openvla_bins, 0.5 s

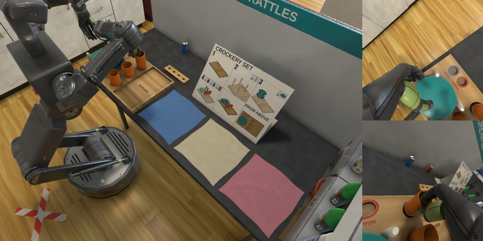R -259 -365 1279, 15 58 80, 98 -18 -5, 0, tips 15 39 124, 24 55 125, 8 53 125, -10 43 56, -22 42 51. L -470 -485 1292, 50 77 39, 50 11 -86, 67, tips 15 -6 125, 21 -88 125, 4 -88 125, -12 -88 122, -27 -90 109. Base. Camera 1753, 0 -57 -82

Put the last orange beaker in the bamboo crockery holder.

127 132 134 128 128 128 0 128 128 128 128 128 128 128 128 128 128 128 128 128 128 128 128 128 128 128 128 128 177 128 128 128 128 128 128 128 128 128 128 128 128 128 128 128 128 128 128
